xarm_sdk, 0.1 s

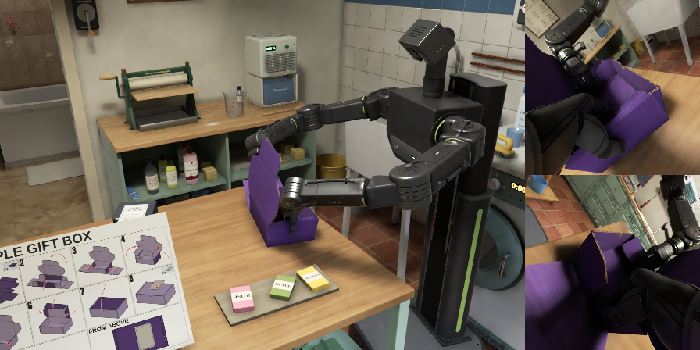R 579 -113 39, 24 6 -97, -24 97 0, 0, tips 13 31 104, 18 41 105, 4 41 104, -10 39 102, -22 38 91. L 558 103 46, -2 -5 -100, 0 100 -5, 52, tips 13 -20 104, 17 -84 106, 3 -85 105, -10 -82 102, -23 -81 90. Base. Camera 922 1257 765, -22 -89 -41, -97 25 -3
right.set_servo_cartesian([579.2, -112.8, 38.9, -179.9, 14.6, -165.8])
right.set_gripper_position(0)
right.move_thumb(13.1, 31.4, 103.8)
right.move_index(17.6, 40.7, 105.0)
right.move_middle(3.5, 41.2, 104.2)
right.move_ring(-9.9, 39.4, 101.9)
right.move_little(-22.5, 38.5, 91.5)
left.set_servo_cartesian([558.0, 103.5, 46.3, -177.1, -0.9, 179.8])
left.set_gripper_position(549)
left.move_thumb(12.8, -19.6, 104.1)
left.move_index(17.4, -83.6, 105.9)
left.move_middle(3.1, -85.0, 105.4)
left.move_ring(-10.1, -82.5, 102.3)
left.move_little(-22.9, -80.5, 89.5)
base.move(0.0, 0.0, 0.0)

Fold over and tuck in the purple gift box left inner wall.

right.set_servo_cartesian([579.8, -112.9, 35.1, -179.9, 14.3, -165.6])
right.move_thumb(15.4, 66.4, 83.8)
right.move_index(13.7, 11.1, 85.2)
right.move_middle(3.7, 39.1, 102.9)
right.move_ring(-9.5, 37.8, 100.6)
right.move_little(-22.4, 38.4, 91.4)
left.set_servo_cartesian([558.5, 103.0, 35.3, -178.1, -1.8, 179.9])
left.set_gripper_position(384)
left.move_thumb(13.8, -32.5, 101.1)
left.move_index(17.4, -81.2, 106.8)
left.move_middle(3.0, -82.5, 105.5)
left.move_ring(-10.1, -81.8, 102.8)
left.move_little(-23.2, -82.5, 88.6)
base.move(0.1, 0.2, 0.0)
